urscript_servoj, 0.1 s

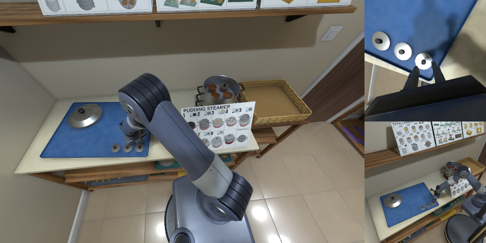R joints -48 56 85 -3 31 13, 406 372 860, 12 9 -99, 60 -80 0, 34. Torso joints 577. Base. Head -6 54. Camera 13 148 1592, 58 -6 -81, -10 -99 0
servoj([-0.8318, 0.9750, 1.4828, -0.0523, 0.5355, 0.2281])
rq_move(176)
set_torso([0.577])
set_base([0.000, 0.000, 0.0000])
set_head([-0.1009, 0.9494])

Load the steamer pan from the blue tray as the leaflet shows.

servoj([-0.8463, 0.9924, 1.4689, -0.0460, 0.5328, 0.2278])
set_base([0.000, 0.000, 0.0001])
set_head([-0.0997, 0.9494])
